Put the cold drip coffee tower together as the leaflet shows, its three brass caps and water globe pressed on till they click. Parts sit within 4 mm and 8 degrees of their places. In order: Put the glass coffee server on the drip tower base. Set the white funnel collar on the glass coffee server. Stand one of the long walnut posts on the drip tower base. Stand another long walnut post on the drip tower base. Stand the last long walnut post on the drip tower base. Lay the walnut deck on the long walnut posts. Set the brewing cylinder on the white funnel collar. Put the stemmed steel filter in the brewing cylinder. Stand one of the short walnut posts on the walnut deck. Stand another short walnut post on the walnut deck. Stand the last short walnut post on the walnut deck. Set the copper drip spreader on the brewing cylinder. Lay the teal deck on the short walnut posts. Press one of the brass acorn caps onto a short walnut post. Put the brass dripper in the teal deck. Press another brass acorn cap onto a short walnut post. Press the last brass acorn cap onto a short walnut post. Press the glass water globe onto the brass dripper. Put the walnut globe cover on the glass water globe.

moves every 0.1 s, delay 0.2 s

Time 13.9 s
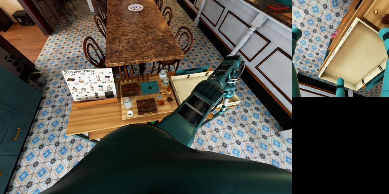C558 R606644333500600500481500598148t500416653i573542653m427542653e556583303 E489559

hold
R498500502500497500500t500506500i495497500m505497500
R496500506500493500500t500512500i490494500m510494500
R491503509500489500500t500511500i490494500m510494500
R488507510500485500500t500508500i491495500m509495500
R484511509500483500500t500506500i491495500m509495500
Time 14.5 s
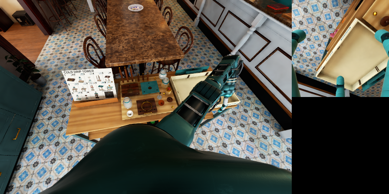C558 R605644335500600500475500597133t500425653i565537653m435537653e555585304 E489559

R483511508500481500500t500505500i491495500m509495500
R483510507500481500500t500506500i491495500m509495500
R483510506500481500500t500507500i491495500m509495500
R483509505500481500500t500508500i490494500m510494500
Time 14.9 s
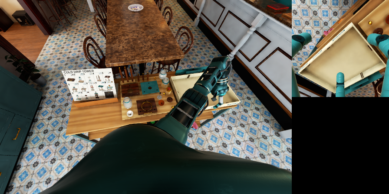C558 R598648338500600500451500587111t500433653i554531653m446531653e549597303 E489559

R483509505500480500500t500508500i490494500m510494500
R483508504500480500500t500508500i491495500m509495500
R482507504500481500500t500508500i496498500m504498500
R482507503500481500500t500508500i497498500m503498500
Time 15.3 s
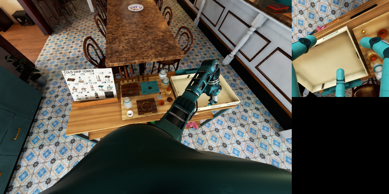C558 R591652340500600500429500570086t500443653i542524653m458524653e541608302 E489559

R482507503500481500500t500509500
R483507503500481500500t500507499i487493497m513493497
R483506503500481500500t500502500i499499500m501499500
R482506502500481500500t500501500i502501500m498501500
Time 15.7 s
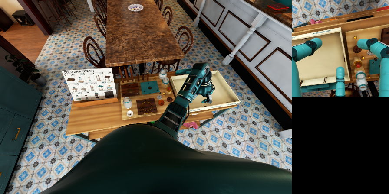C558 R584655342500600500412500548072t500454653i538522653m462522653e534616298 E489559

R481506502501481500500
R481506502501481500500
R481506502500481500500
R480506502500481500500
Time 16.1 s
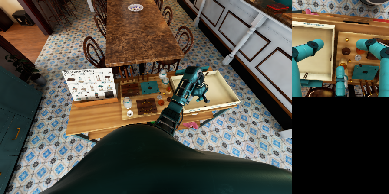C558 R576657343500600500402500522069t500456653i537521652m463521652e528623294 E489559

R479505501500481500500
R478505501500480500500
R478505501500480500500
R477506501500481501500
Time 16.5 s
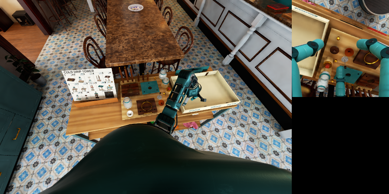C558 R568660343501600500400501494070t500456653i537522652m463522652e522629290 E489559

R475506501500481501500
R473506500500481500500
R472506500500481500500
R469506500500481501500
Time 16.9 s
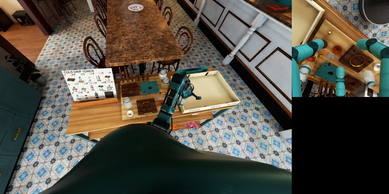C558 R558662344500600500406500466070t500456653i537522652m463522652e517633285 E489559

R466506500500481501500
R461507499500481500500
R456508498500481500500
R454509498500482500500
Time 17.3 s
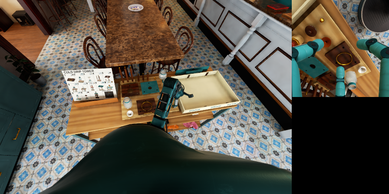C558 R545664344500600500419500442070t500456653i537522652m463522652e511637280 E489559

R455509498500484501500
R462510498500488501500
R472510498500492501500
R484508498500495501500
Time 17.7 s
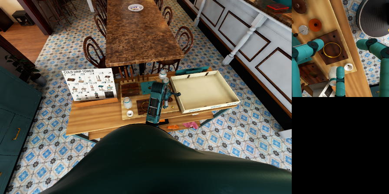C558 R526668343501600500435500424070t500456653i537522652m463522652e504641273 E489559

R493504499
hold
hold
hold
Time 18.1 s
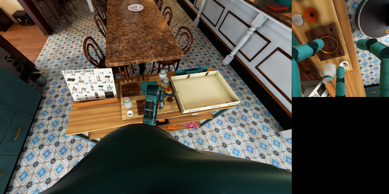C558 R520671342500600500440500420070t500456653i537522652m463522652e501642270 E489559

B505500506
B516500520
B531501539
B543502555
R497502507 B549503563
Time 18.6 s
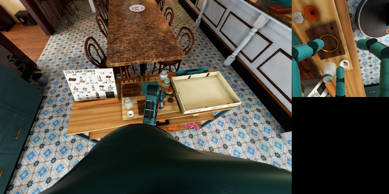C558 R520670343500600500440500420070t500456653i537522652m463522652e501642271 E489559

R497502505 B548503561
B541502551
B528501534
B513500516
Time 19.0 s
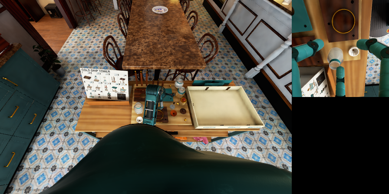C559 R520671342500600499440499420070t500456653i537522652m463522652e501642268 E489559

R503497494501500500500
hold
hold
hold
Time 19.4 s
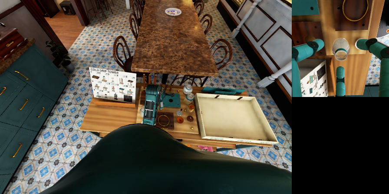C558 R520671342500600499440500420070t500456653i537522652m463522652e502642269 E489559

hold
hold
hold
hold
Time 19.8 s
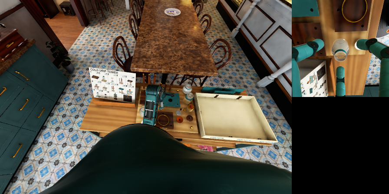C558 R520671342500600500440500420070t500456653i537522652m463522652e501642269 E489559

hold
hold
R492504502500498500500
R483508503500496500500
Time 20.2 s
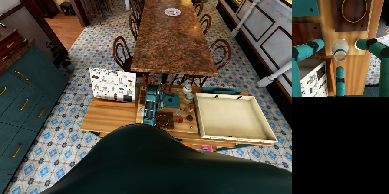C558 R520671342500600500440500420070t500456653i537522652m463522652e501642270 E489559

R476516503500494500500
R473522504500493500500
R470527504500492500500
R468528505500491500500
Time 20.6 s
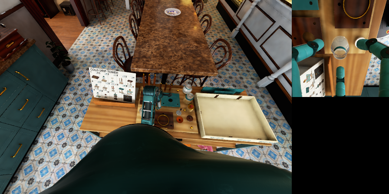C558 R515674343500600500444500417070t500456653i537522652m463522652e500643268 E489559

R470526505501492500500
R475523505501493501500
R482519503500495501500
R489516501
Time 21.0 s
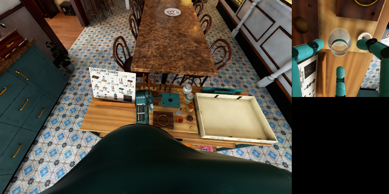C558 R502685345501600500454500411070t500456653i537522652m463522652e497643265 E489559

R496509500501499500500
R499503500
hold
hold
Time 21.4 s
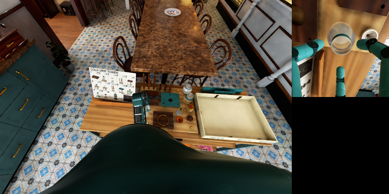C558 R497692346500600500459500409070t500456653i537522652m463522652e496644265 E489559

R499508499
R498516498
R498521498
R499521499
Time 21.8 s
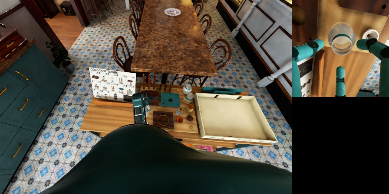C558 R497693346500600500459500409070t500456653i537522652m463522652e496644264 E489559

R500519499
R500514499
R500508500
hold
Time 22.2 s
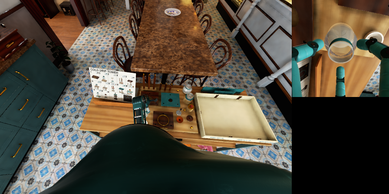C558 R496701345500600500459500409070t500456653i537522652m463522652e496644263 E489559

hold
Rt500503500i498499500m502499500
Rt500509500i493496500m507496500
Rt500512500i490494500m510494500
Rt500513500i490494500m510494500
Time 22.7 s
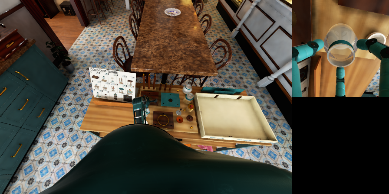C558 R496703345500600500459500409069t500457653i537521652m463521652e496644263 E489559

Rt500505500i493496500m507496500
Rt500507497i491495497m508495497
Rt500517492i477487489m522488489
Rt500528486i466480479m533481479
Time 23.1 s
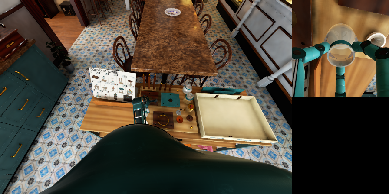C558 R496703345500600500459500409047t500469653i528516653m472516653e496644263 E489559

Rt500528486i465480478m534480479
hold
hold
Rt500527487
hold
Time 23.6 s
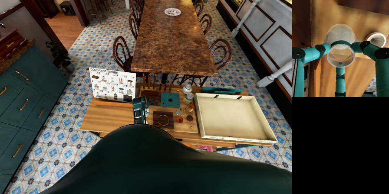C558 R496704345500600500459500409043t500471651i527516652m474515651e496644263 E489559

R500498500
hold
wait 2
R502488499
R505478498500501500500
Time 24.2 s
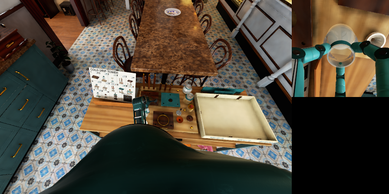C558 R496703345500600500459500409043t500471651i527516652m474515651e496644263 E489559

R518475493500505500500
R532478486500510500500
R543483480500513500500
R547488478499515500500
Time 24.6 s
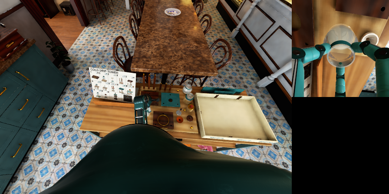C558 R501695343500600500455500411043t500471651i527516652m474515651e497644262 E489559

R549491478499516500500
R549492479500516500500
R545495480500515499500
R540498482499514499500
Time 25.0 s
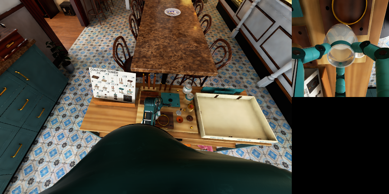C558 R520690334499600500436500423043t500471651i527516652m474515651e499645257 E489559

R530503486499511499500
R521507491500507500500
R510506495
R503502498500501499500
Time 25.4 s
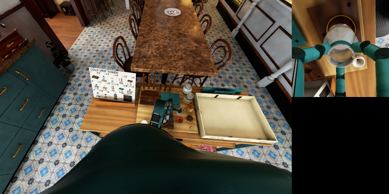C558 R536691328500600500424500436043t500471651i527516652m474515651e501645255 E489559

R500499500
hold
R500500501
R500505500
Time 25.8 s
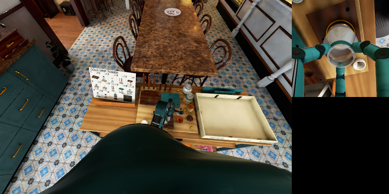C558 R537692327500600500422500437043t500471651i527516652m474515651e501645254 E489559

R501511500
R501512500
R500509500
R500506500
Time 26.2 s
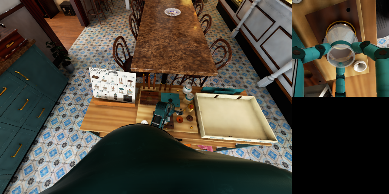C558 R538695327500600500423500437043t500471651i527516652m474515651e501645254 E489559

R500506499
hold
hold
hold
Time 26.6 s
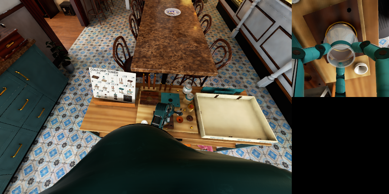C558 R538698327500600500422500437043t500471651i527516652m474515651e501645254 E489559

R500500500t500520491i473484485m526485486
Rt500507498i490494497m510495497
Rt500499500i500500501m500500501
Rt500499500i501501500m499500500
Rt500499500i501501500m499501500
Rt500499499i501501499m499501499
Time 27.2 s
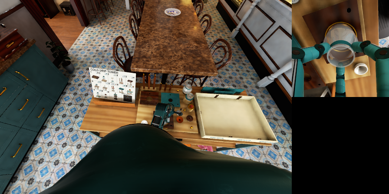C558 R538698327500600500422500437048t500469652i529517653m472516652e501646254 E489559

Rt500495500i504503500m496503500
Rt500492500i506504500m494504500
Ri504503500
hold
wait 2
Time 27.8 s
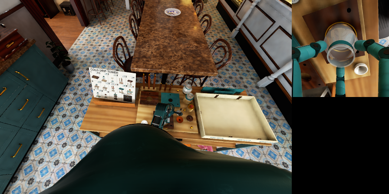C558 R538698327500600500422500437061t500461652i534520652m466519652e501646254 E489559

hold
Rt500500501
hold
R500501500
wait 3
R500489500
R497478499t500497500i502501501m498501501
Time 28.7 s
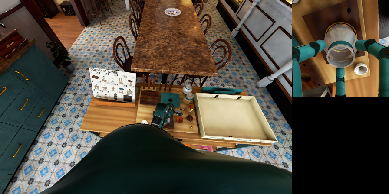C558 R538698327500600500422500437063t500460653i535520652m465520652e501646254 E489559

R486475498500497500500i503502501m497502501
R472480496499493500500i503501500
R460486493499489500500m499501500
R452491492500487500500
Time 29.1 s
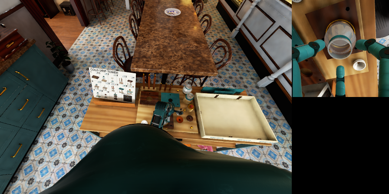C558 R535691326500600500423501436067t500458653i536521653m464521653e501646253 E489559

R449495492500486501500
R449497492500485501500
R453498492500485501500
R458499493500486501500
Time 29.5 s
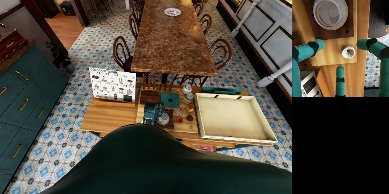C558 R517687323501600500436501423069t500457653i538522652m463522653e498646246 E489559

R468499495500489501500
R477500496499492501500
R487500498
R495500500500498501500
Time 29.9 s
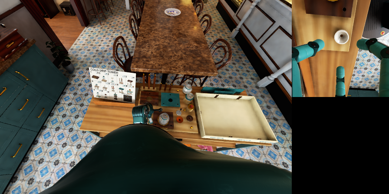C558 R500686320501600500452501412069t500457653i538522652m463522653e498646242 E489559

hold
hold
hold
R500504500e500504500
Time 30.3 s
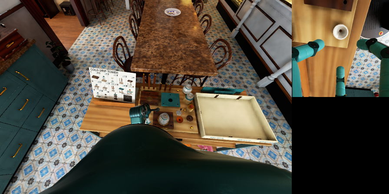C558 R496686320500600500456500410069t500457653i538522652m463522653e498646241 E489559

R500512500e500512500
R500520500e500519500
R500525500e500522499
R500527500e500522499
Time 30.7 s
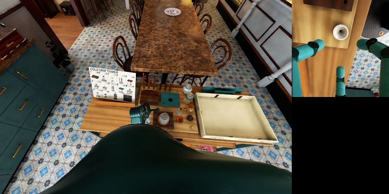C558 R497686320500600500456500410069t500457653i538522652m463522653e498646241 E489559

R500525500e500522499
R500523500e500522500
R500522500e500522500
R500521500e500522500
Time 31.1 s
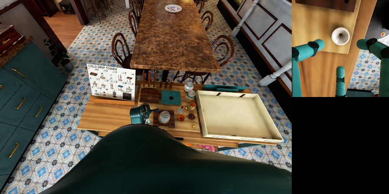C558 R496688320500600500456500410069t500457653i538522652m463522653e498646241 E489559

R500521500e500522500
R500519500e500522501
R500513500e500520502
hold
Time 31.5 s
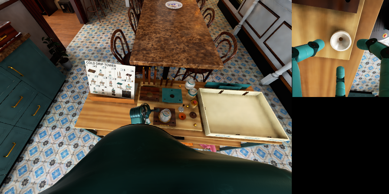C558 R497688320500600500456500410069t500457653i538522652m463522653e498646241 E489559

hold
hold
hold
hold
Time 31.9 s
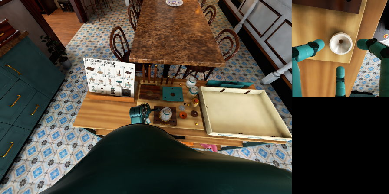C558 R497686320500600500456500410069t500457653i538522652m463522653e498646241 E489559

R501508500
R501515500
R501519499
R500519499
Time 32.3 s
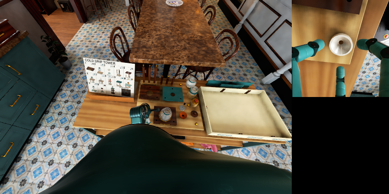C558 R497688320500600500456500410069t500457653i538522652m463522653e498646241 E489559

R500518499
R500514500
hold
R500502500
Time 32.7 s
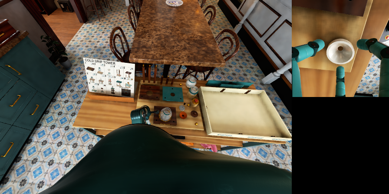C558 R497696320500600500456500410069t500457653i538522652m463522653e499646239 E489559

hold
Rt500506500i495497500m505497500
Rt500511500i490494500m510494500
Rt500512500i490494500m511494500
Rt500506500i494497500m505497500
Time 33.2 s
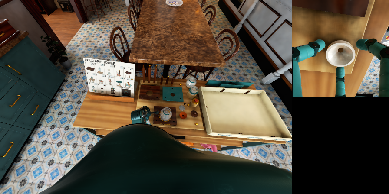C558 R497697320500600500456500410063t500461653i535520653m465520653e499646239 E489559

Rt500502499i499499499m502499499
Rt500509497i489494496m512493495
Rt500516494i480489492m521488491
Rt500521492i475485489m526485488
hold
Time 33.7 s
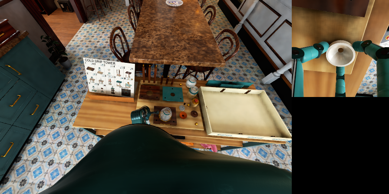C558 R497697320500600500456500410050t500467653i530517652m471517653e499646239 E489559

hold
R501489500
R503476501500502500500
R510466502500506500500
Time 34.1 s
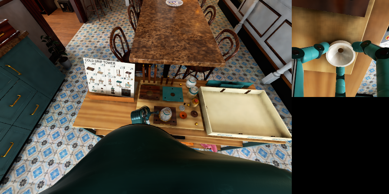C558 R497697320500600500456500410048t500468652i528516652m472516652e499646239 E489559

R518461503500510500500
R526459504499513500500
R531458506499516500500
R536461507499518500500
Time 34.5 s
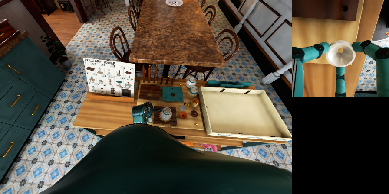C558 R502682321500600501447500415048t500468652i528516652m472516652e498646242 E489559

R538464507500519500500
R541469507500519500500
R543473507499518499500
R543481507499517499500
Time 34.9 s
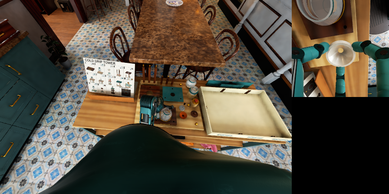C558 R517666323499600501427500432048t500468652i528516652m472516652e499645254 E489559

R540490507500515499500
R530500505500511499500
R519507503500507500500
R509507501500504500500
